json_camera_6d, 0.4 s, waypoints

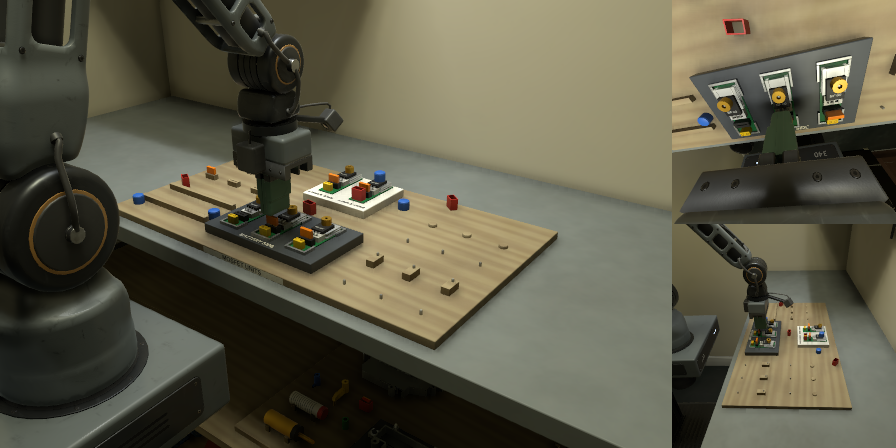R -82 -29 890, 2 90 43, 77 26 -58, 0. Base. Camera 426, -2 -90 -43
{"arm": {"position": [-0.082, -0.029, 0.890], "rotation": [0.637, -0.346, 0.689, 0.771, 0.263, -0.581], "gripper": 0.000}, "base": [0.000, 0.000, 0.000]}

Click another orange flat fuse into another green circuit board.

{"arm": {"position": [-0.082, -0.022, 0.893], "rotation": [0.637, -0.346, 0.688, 0.770, 0.263, -0.581], "gripper": 0.000}, "base": [0.000, 0.000, 0.000]}
